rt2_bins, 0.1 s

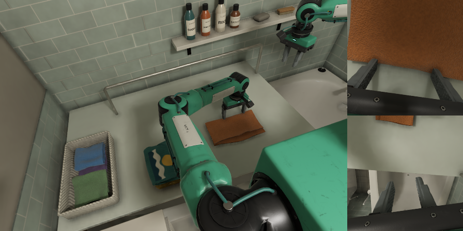R 580 -302 285, 1 0 -100, 97 25 1, 39. L 605 -83 24, -1 0 -100, 1 100 0, 98. Base. Camera 5 320 820, 66 -10 -74, -29 -95 -13

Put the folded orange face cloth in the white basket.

0 128 128 128 128 128 128 165 127 128 128 128 128 128 29 128 128 128
